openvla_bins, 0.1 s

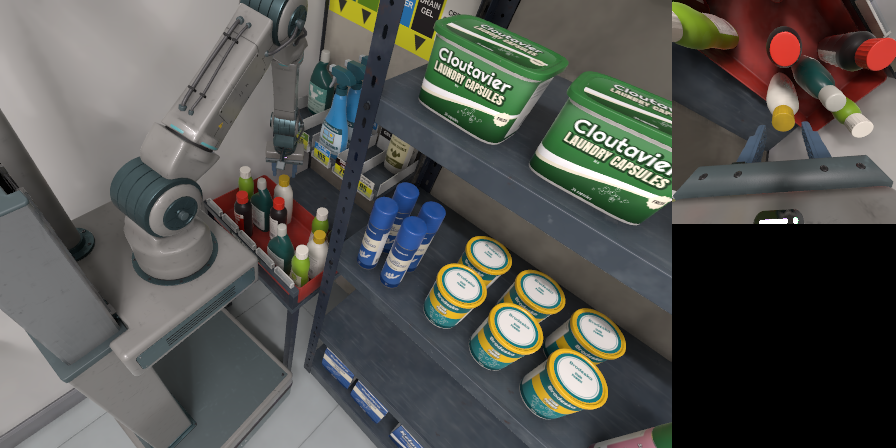R -167 -167 1147, -14 48 86, -99 -6 -13, 49. Base. Camera 1000, 14 -65 -75

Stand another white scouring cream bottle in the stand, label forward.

128 132 131 128 128 128 115 128 128 128
